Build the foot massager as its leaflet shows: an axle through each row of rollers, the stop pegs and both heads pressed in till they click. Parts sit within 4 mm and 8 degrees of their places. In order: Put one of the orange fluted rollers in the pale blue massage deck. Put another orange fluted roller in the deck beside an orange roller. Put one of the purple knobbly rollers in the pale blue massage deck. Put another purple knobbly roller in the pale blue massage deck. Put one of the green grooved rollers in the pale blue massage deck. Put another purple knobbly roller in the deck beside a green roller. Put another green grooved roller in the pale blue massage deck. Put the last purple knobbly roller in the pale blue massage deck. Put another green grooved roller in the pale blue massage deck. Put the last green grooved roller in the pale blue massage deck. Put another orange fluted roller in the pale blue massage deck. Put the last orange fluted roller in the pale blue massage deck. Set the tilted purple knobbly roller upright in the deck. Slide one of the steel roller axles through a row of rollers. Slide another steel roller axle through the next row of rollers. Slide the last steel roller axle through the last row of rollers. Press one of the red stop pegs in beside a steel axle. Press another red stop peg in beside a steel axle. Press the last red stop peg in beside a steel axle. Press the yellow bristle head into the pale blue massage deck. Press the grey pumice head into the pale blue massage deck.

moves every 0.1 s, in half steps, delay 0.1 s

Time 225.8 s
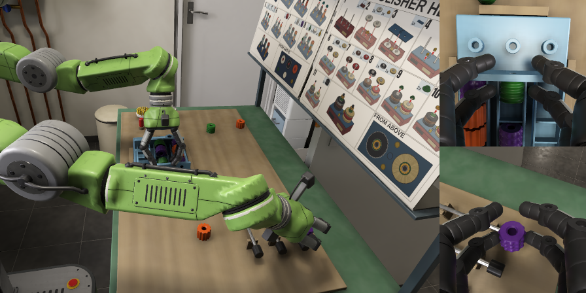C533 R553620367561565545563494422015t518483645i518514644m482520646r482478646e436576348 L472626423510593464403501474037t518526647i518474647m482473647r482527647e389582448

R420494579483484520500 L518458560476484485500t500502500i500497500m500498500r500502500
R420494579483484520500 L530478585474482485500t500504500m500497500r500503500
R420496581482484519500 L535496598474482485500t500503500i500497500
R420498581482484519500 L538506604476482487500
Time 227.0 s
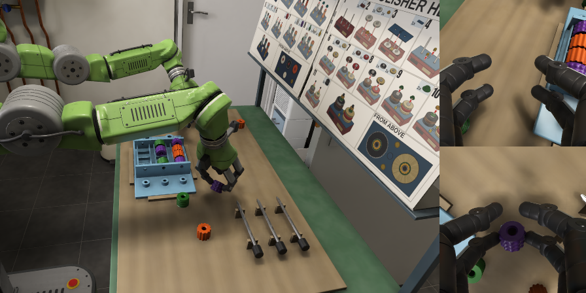C533 R512631406517595525585499447015t518483645i518514644m482520646r482478646e428572367 L495622477551557435420504440044t518530647i518470647m482470647r482530647e399584476

R498518498500498502500 L534508588478482487500
R498502500506500497500 L523510568484484488500
R498500502511500494500 L513514541489488491500
R501502504515500492500 L506512515
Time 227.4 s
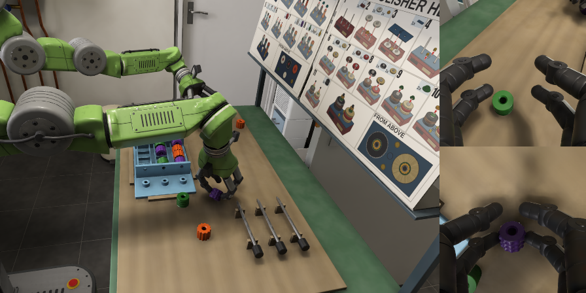C533 R512635407516595526586500449015t518483645i518514644m482520646r482478646e428573366 L501624494562542434427500432044t518530647i518470647m482470647r482530647e404582486

R503502504515500490500
R503504504515500492500 L499500496500498500500
R501504504515500492500
R501506504515500492500
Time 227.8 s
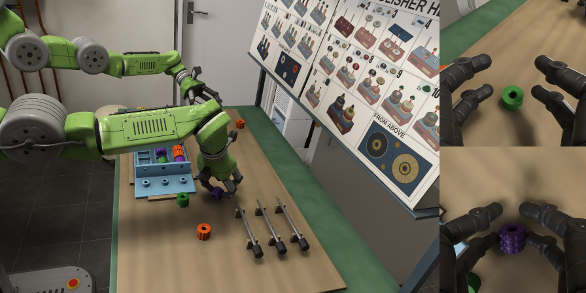C533 R513635409521591536586500449015t518483645i518514644m482520646r482478646e425576364 L502625495564540434428500430044t518530647i518470647m482470647r482530647e405583487

R500506502513500492500
R500504500509500495500
R498498498r500507498
R498478498500494498500
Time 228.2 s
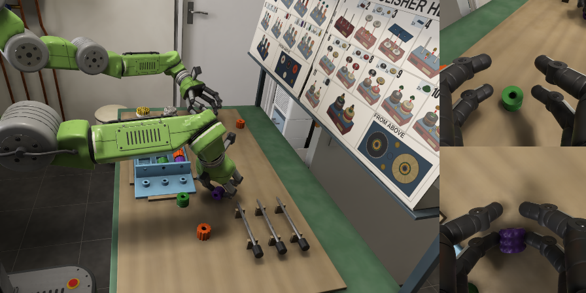C533 R513636409525587542586500449015t518483645i518514644m482520646r482478646e423578363 L502625495564540434428500430044t518530647i518470647m482470647r482530647e405583487

R498452500498486500500
R495424505498478500500
R481416511496472501500
R457432524494468501500
